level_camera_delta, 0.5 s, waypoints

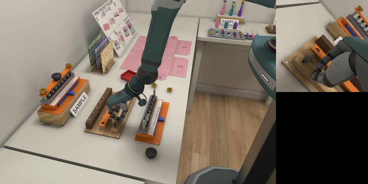R -81 636 667, 0 100 0, -99 0 11, 1, tips 15 34 124, 16 57 125, 7 44 71. Base. Camera 1486, 0 60 80, 100 0 0

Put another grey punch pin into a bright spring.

R520440500500500500499t501511497i502489497m500500495 B500500500
